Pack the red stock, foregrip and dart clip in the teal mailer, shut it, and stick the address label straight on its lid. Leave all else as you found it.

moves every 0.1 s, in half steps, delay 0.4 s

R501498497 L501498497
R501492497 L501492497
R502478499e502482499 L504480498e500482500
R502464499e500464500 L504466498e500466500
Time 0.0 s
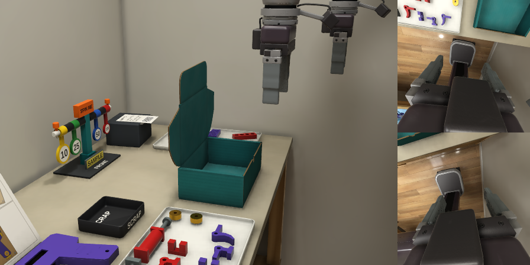C518 R587544513501600499535500594094e621432486 L536545449499600500534500594094e575442413

R503460497e498458501 L501458497e498460501
R503464497e496462502 L501464497e498462501
R502476499e497474503 L501476497e499474503
hold
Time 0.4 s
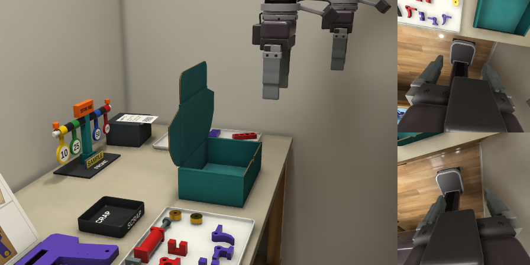C518 R587540513501600499535501594094e622428486 L536541449499600500534500594094e575438413

L502498499
R501498497
hold
L503498497
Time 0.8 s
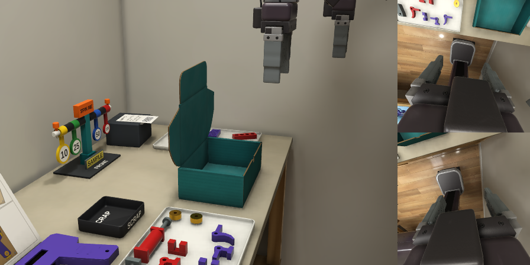C518 R587535513501600499535501594094e621423486 L536536449499600500534500594094e575433413

L497498484
L488498459
L480498441
L477498434
L483498444
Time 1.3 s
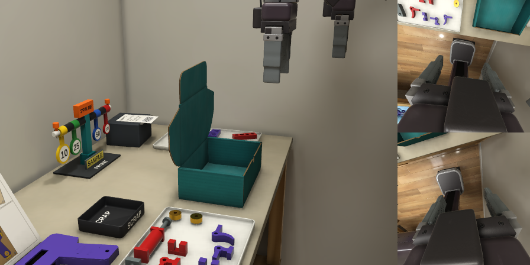C518 R587535513501600499535501594094e621423486 L536536449499600500534500594094e575433413

L494498472
L499498494
hold
hold
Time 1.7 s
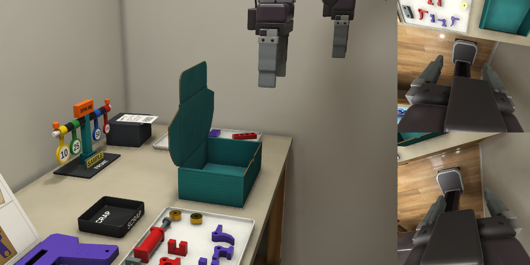C518 R587535513501600499535501594094e621423486 L531536436500600500534500594094e574431406

hold
hold
L502498495
L505496496
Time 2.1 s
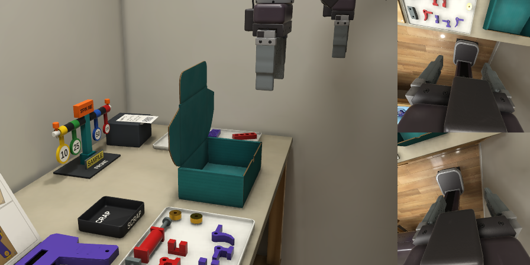C518 R587535513501600499535501594094e621423486 L531536435500600500534500594094e574431406

hold
L502498499
hold
hold
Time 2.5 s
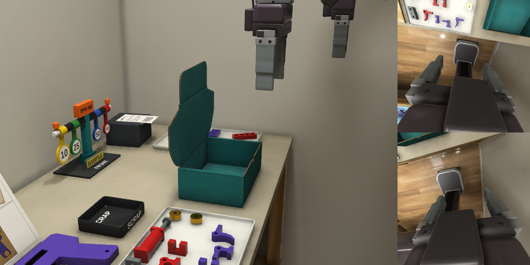C518 R587535513501600499535501594094e621423486 L531536434500600500534500594094e574431406

B505499500
B514498501
B525497502
B536496502
B544496503
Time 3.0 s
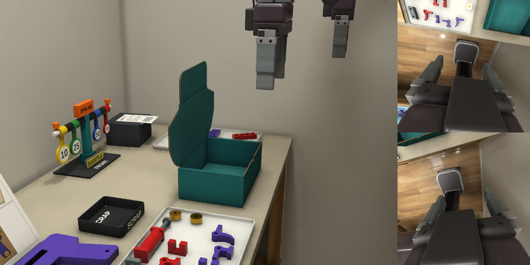C518 R587535513501600499535501594094e620423486 L531535434499600500534500594094e573431406

B551495504
B556494504
B559493503
B559493504
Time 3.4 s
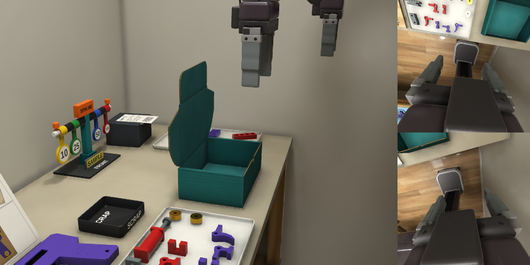C518 R579534517500600499534500594094e611423491 L523535438499600500534500594094e565431410

B558494504
B556494504
B551495503
B543495503
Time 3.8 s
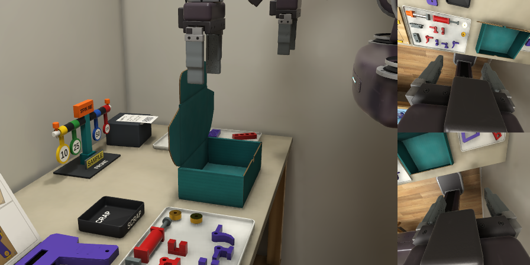C518 R554535527501600499533500594094e589423501 L499535448499600500533500594094e543431420

B534496502
B525497501
B514499501
hold
